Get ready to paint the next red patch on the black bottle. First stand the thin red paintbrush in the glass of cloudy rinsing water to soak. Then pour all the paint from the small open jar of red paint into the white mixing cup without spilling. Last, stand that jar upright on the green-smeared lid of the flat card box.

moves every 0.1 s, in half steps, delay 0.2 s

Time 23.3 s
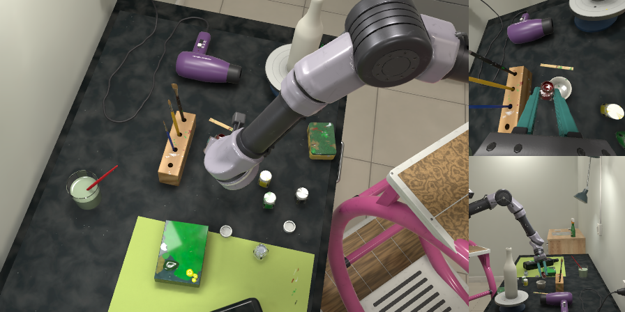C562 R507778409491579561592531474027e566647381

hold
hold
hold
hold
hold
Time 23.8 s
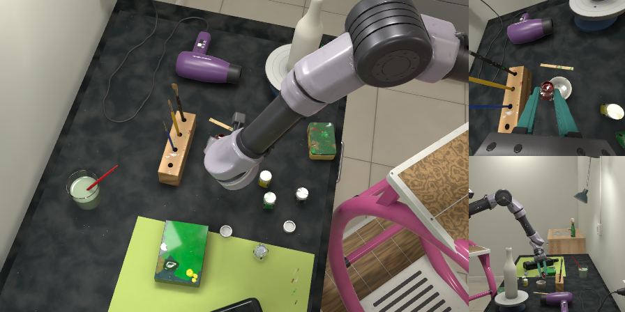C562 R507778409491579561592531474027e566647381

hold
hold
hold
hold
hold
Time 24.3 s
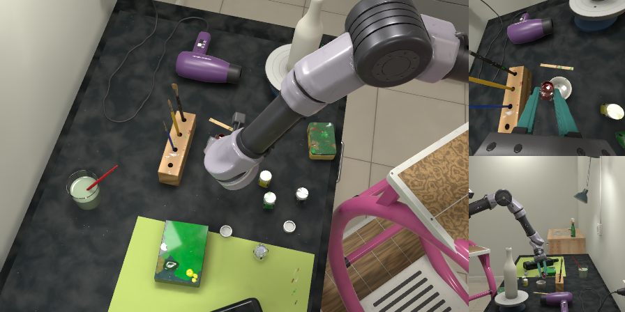C562 R507778409491579561592531474027e566647381

hold
hold
hold
hold
hold
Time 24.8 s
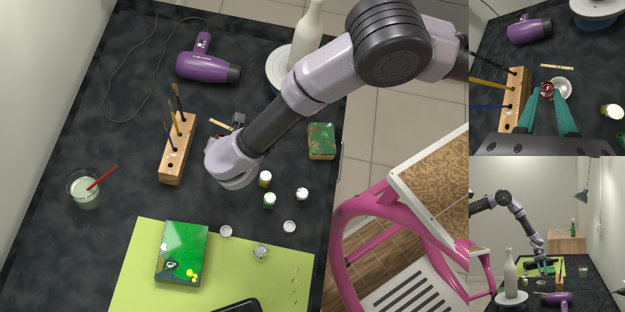C562 R507778409491579561592531474027e566647381

hold
hold
hold
hold
R502496501499504502500
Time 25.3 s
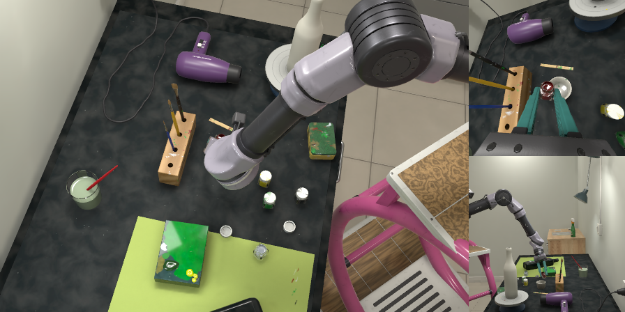C562 R507778409491579561592531474027e566647381

R499496502500508506500
R499498504499516512500
R497502503497524520500
R498504508497534526500
R497508510496540530500
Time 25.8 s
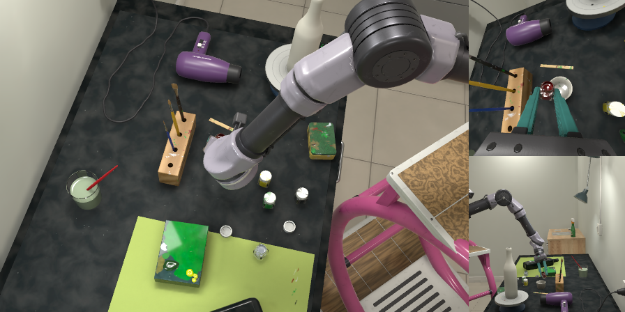C562 R507778409491579561588535469027e566647381

R499508510495542532500
R499508510495542534500
R500504508495542534500
R500500508495544534500
R500496508495544534500
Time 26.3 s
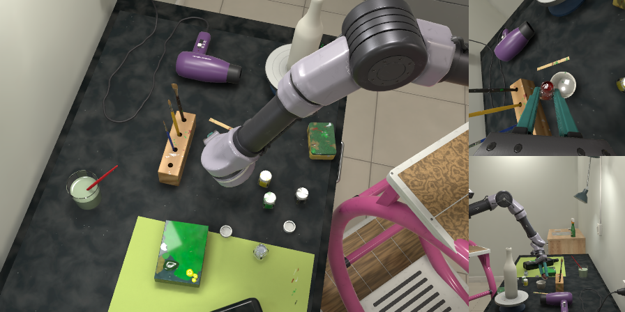C562 R506780412491579561561553441027e566649381

R502496509497544534500
R503498511498542535500e499502496
R504498509500542535500e499504489
R506496510506540537500e499510475
R506494508513540537500
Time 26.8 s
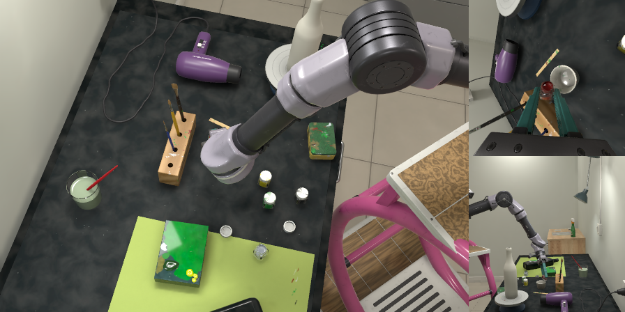C562 R505780414491578562516562423027e565650380

R508494508516538538500
R507492506518534538500
R509490505520532541500
R509486505522530541500
R510486503524528542500
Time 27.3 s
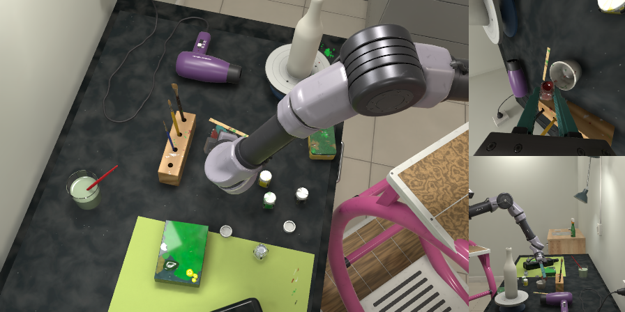C562 R507780416489568573469567433027e565654370

R508484500525526544500
R511486499525524544500
R513486499522522546500
R511486499520520547500
R511486499518518547500
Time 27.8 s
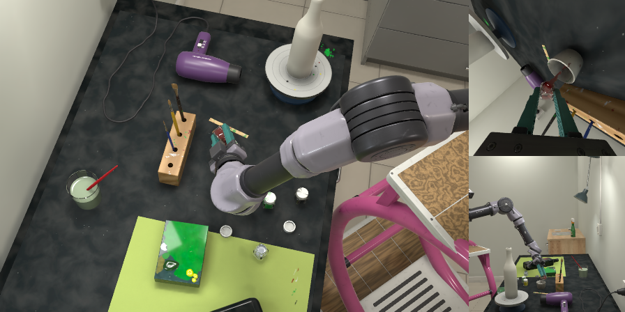C562 R508777417487547587430558458027e566663354

R509490498515514542500
R509492498511510534500
R507494498508506525500
R504494499504504516500
R502498499502502507500
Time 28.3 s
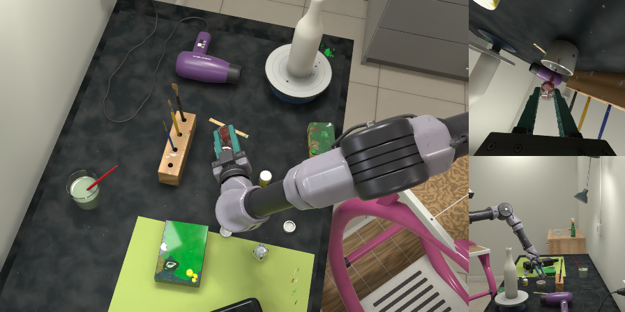C562 R510774417485529595408532476027e569673344

hold
R502498499
hold
hold
hold
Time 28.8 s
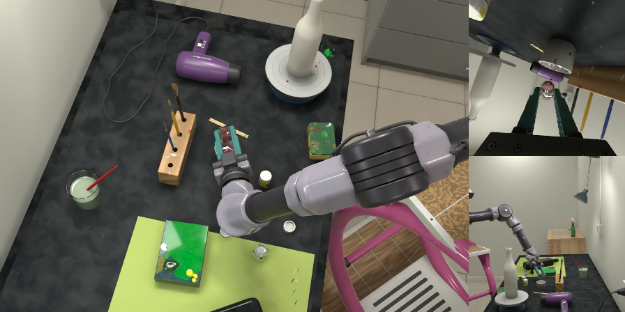C562 R511774417485526596406525479027e569675342

hold
hold
hold
hold
hold
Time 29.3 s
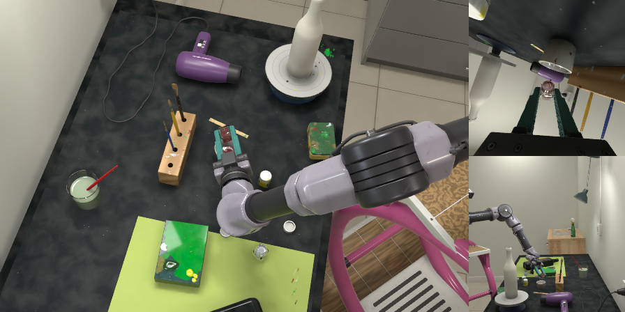C562 R511774417485526596406526479027e569675343

hold
hold
hold
hold
hold
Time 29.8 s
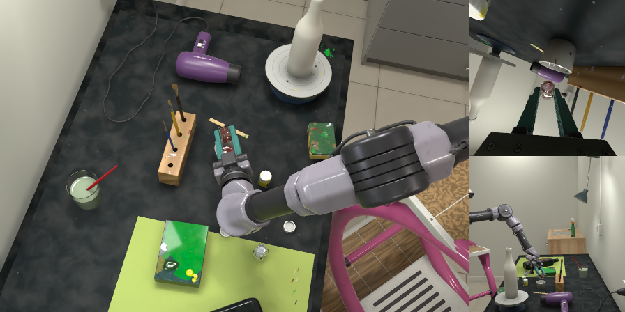C562 R511774417485526596406526479027e569675343

hold
hold
hold
hold
hold
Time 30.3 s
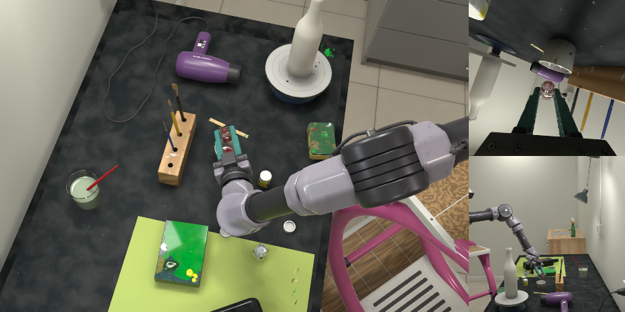C562 R511774417485526596406526479027e569675343

hold
hold
hold
hold
hold
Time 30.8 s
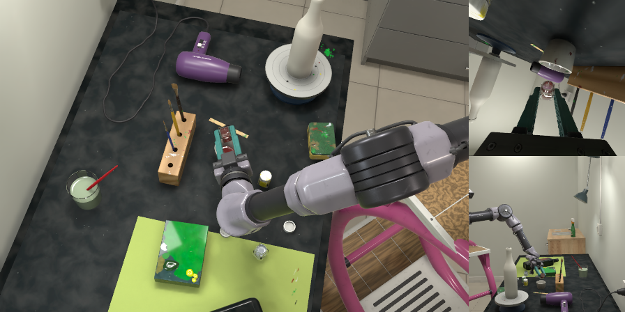C562 R511774417485526596406526479027e569675343

hold
hold
hold
hold
hold
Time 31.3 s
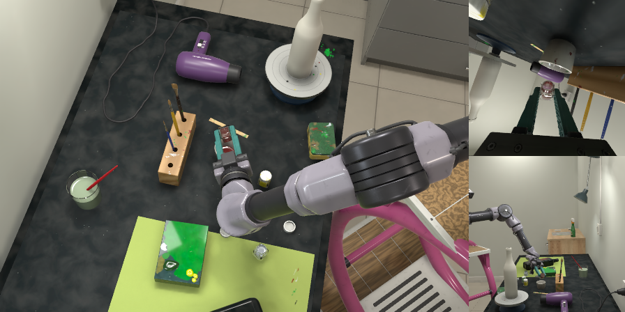C562 R511774417485526596406526479027e569675343

hold
hold
hold
hold
hold
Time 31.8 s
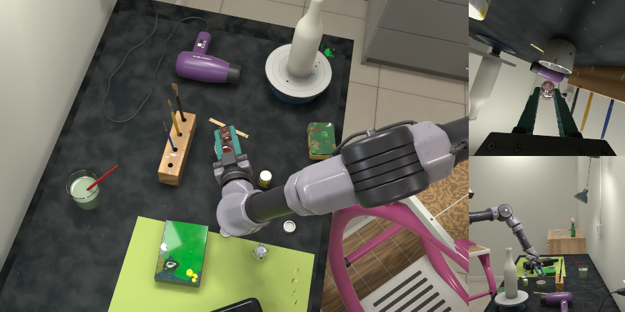C562 R511774417485526596406526479027e569675343

hold
hold
hold
hold
hold
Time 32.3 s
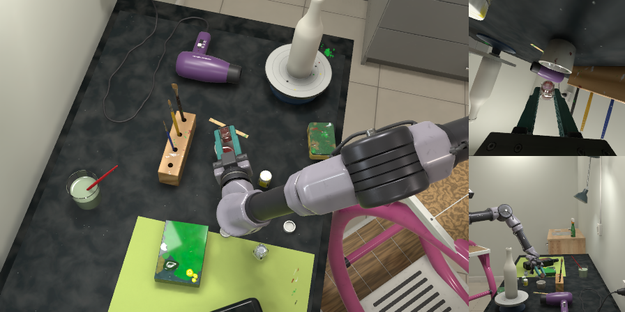C562 R511774417485526596406526479027e569675343

hold
hold
hold
hold
hold
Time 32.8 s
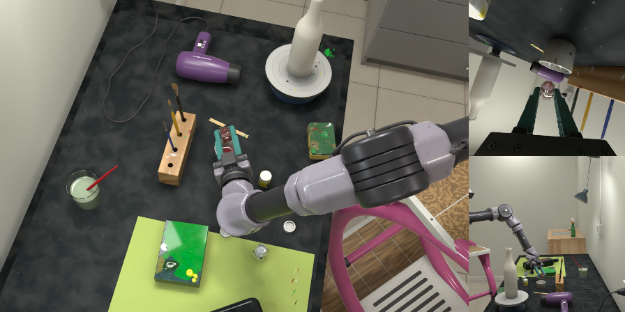C562 R511774417485526596406526479027e569675343

hold
hold
hold
hold
hold
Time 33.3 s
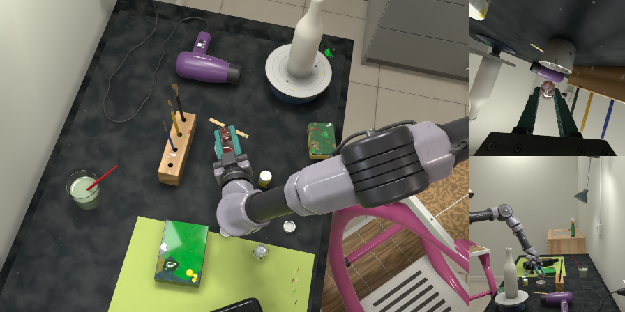C562 R511774417485526596406526479027e569675343

hold
hold
hold
hold
hold
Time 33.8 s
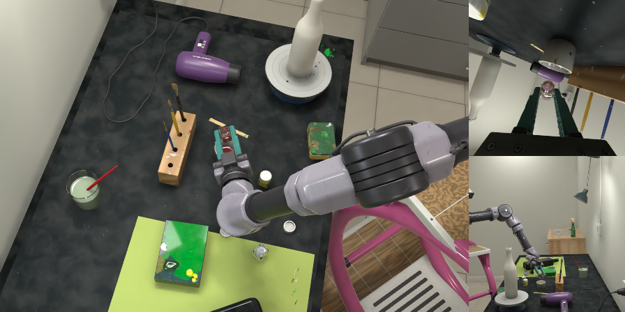C562 R511774417485526596406526479027e569675343

hold
hold
hold
hold
hold
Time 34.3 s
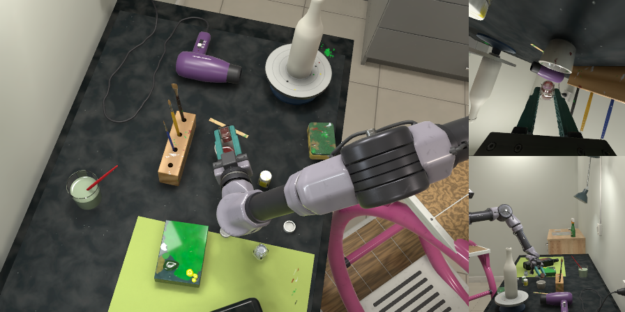C562 R511774417485526596406526479027e569675343

hold
hold
hold
hold
hold
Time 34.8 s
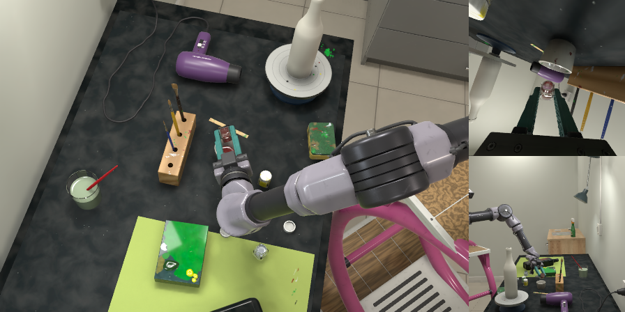C562 R511774417485526596406526479027e569675343

hold
hold
hold
hold
hold
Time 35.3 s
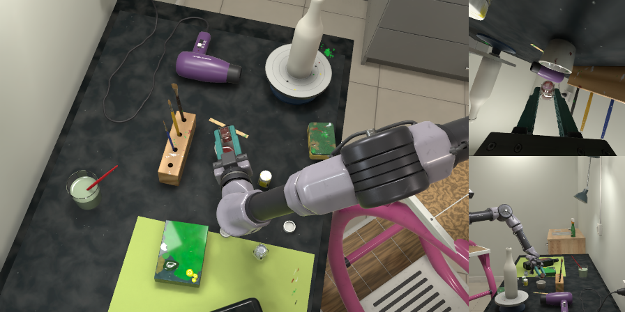C562 R511774417485526596406526479027e569675343

hold
hold
hold
R502498501497498497500
R500498500494496490500
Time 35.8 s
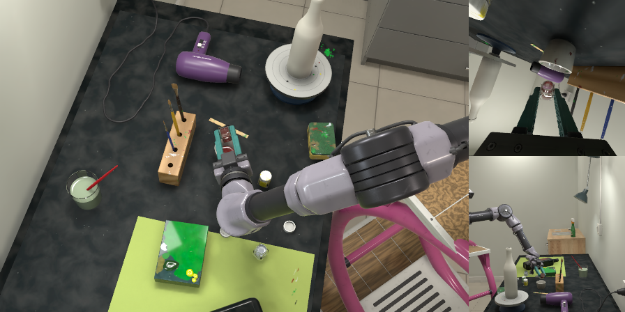C562 R511774417485526596406526479027e569675343

R498498501491490479500
R494498500488484468500
R493498502483480458500
R492500500479476450500
R492500500478474446500
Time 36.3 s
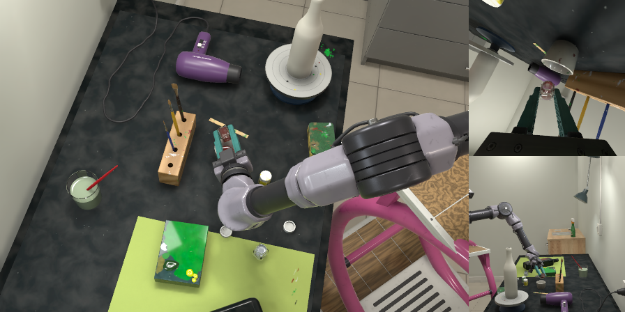C562 R510774417483533593412537471027e569670345

R492500498478474446500
R492500498480474447500
R492496492484470448500
R490494476495464451500
R488492461506458456500
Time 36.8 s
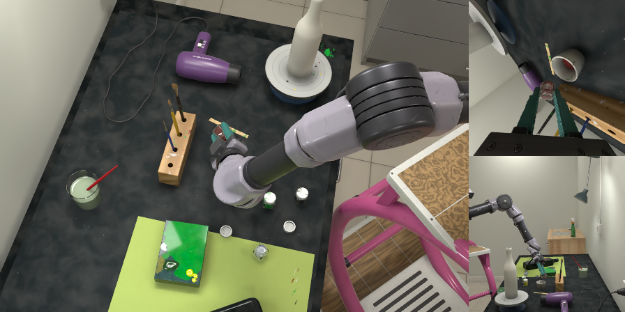C562 R507775417485557581446563445027e567656360

R487490451513452462500
R485490448517450463500
R486490446517450463500
R486492446516450465500
R486490446516450465500
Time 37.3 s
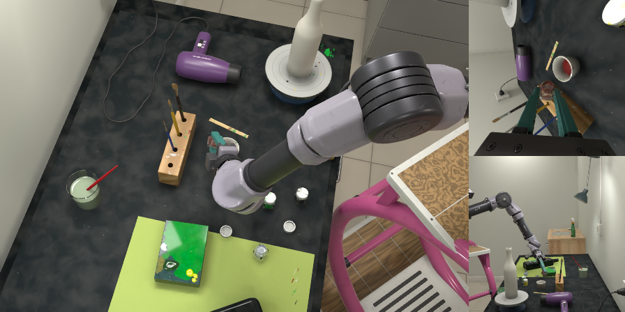C562 R504773407478560577497578438027e569652358

R487492444516450465500
R486492446518450466500
R487492444518450466500e510492478
R485494444520450464500
R485496444520450466500
